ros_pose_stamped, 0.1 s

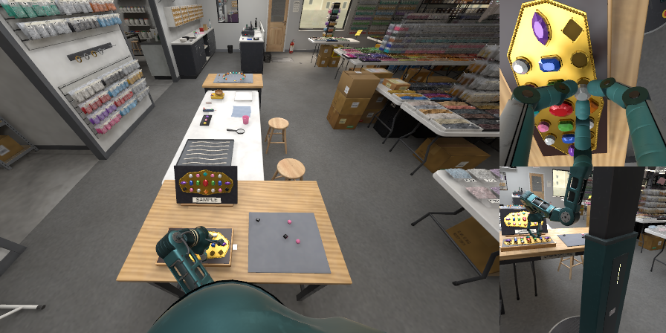R 409 77 71, 0 -1 -100, -56 83 -1, 15, tips 0 -16 152, 13 8 152, -14 8 152. Base. Head -19 45. Camera 107 -26 833, 67 -24 -71, -33 -94 0
pose: {position: {x: 0.4092, y: 0.0770, z: 0.0709}, orientation: {x: 0.293, y: -0.956, z: 0.005, w: 0.001}}
gripper: {position: 0.0148}
thumb: {thumb_x: 0.0000, thumb_y: -0.0158, thumb_z: 0.1517}
index: {index_x: 0.0133, index_y: 0.0077, index_z: 0.1519}
middle: {middle_x: -0.0139, middle_y: 0.0080, middle_z: 0.1517}
base: {forward: 0.0000, left: 0.0000, turn_left: 0.000}
head: {pan: -0.339, tilt: 0.786}

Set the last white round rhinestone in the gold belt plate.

pose: {position: {x: 0.4128, y: 0.0848, z: 0.0673}, orientation: {x: 0.298, y: -0.955, z: 0.002, w: -0.001}}
gripper: {position: 0.0005}
thumb: {thumb_x: 0.0000, thumb_y: -0.0068, thumb_z: 0.1475}
index: {index_x: 0.0005, index_y: 0.0001, index_z: 0.1453}
middle: {middle_x: -0.0012, middle_y: 0.0008, middle_z: 0.1453}
